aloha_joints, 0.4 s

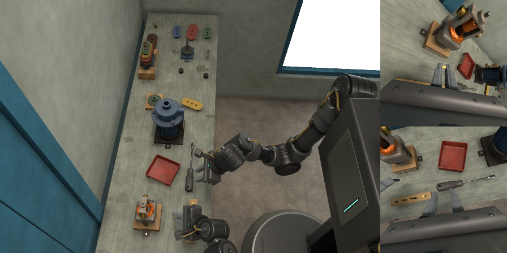R joints 15 -6 -8 116 -48 -106 -126, 525 -144 122, 51 -6 -85, -3 -100 5, 29. L joints 34 15 -48 96 -32 -55 -78, 600 9 94, 63 -40 -67, 2 -85 53, 8. Torso joints 786. Base. Camera 516 379 1265, 4 -54 -84, -100 -5 -1
[0.586, 0.259, -0.843, 1.674, -0.551, -0.968, -1.356, 0.07, 0.254, -0.103, -0.146, 2.019, -0.844, -1.842, -2.204, 0.26, 0.786, 0.000, 0.000, 0.000]

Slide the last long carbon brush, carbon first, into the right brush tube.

[0.519, 0.353, -0.695, 1.579, -0.518, -0.345, -1.299, 0.00, 0.308, -0.082, -0.298, 1.909, -0.856, -1.811, -2.015, 0.26, 0.786, 0.000, 0.000, 0.000]
